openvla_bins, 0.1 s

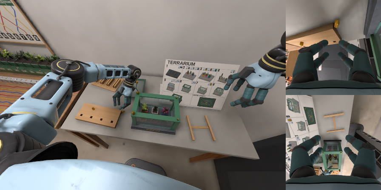R 351 1 391, 0 60 80, -15 79 -59, 60, tips 19 -38 131, 19 38 131, -19 38 131, -19 -38 131. L -142 64 636, -40 88 25, 81 47 -35, 25, tips 19 20 131, 19 -20 131, -19 -20 131, -19 20 131. Base. Head 15 53. Camera 635, 0 -60 -80

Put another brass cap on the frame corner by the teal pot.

128 128 128 128 128 128 136 128 128 128 128 128 128 128 128 128 128 128 128 129 131 131 127 128 129 57 128 128 128 128 128 128 128 128 128 128 128 128 128 128 128 128 128
